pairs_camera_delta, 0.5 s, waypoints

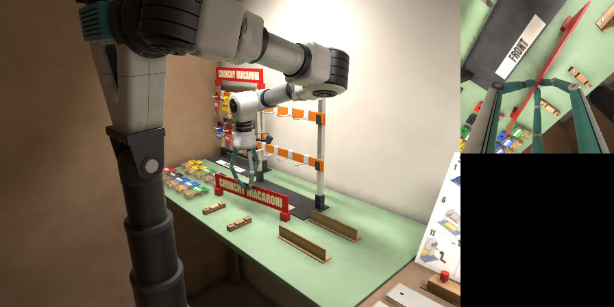R 62 114 1180, 7 94 32, -70 28 -66, 11, tips 0 -12 200, 10 6 200, -10 6 200. Base. Camera 572, -6 -95 -32

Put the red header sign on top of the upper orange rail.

position x=+1 y=+1 z=+1 rotation rx=+0.0 ry=+0.2 rz=+0.7 grip=-11 thumb thumb_x=+0 thumb_y=+16 thumb_z=-4 index index_x=-2 index_y=-3 index_z=-1 middle middle_x=+2 middle_y=-3 middle_z=-1 | base forward=+0 left=+0 turn_left=+0.0
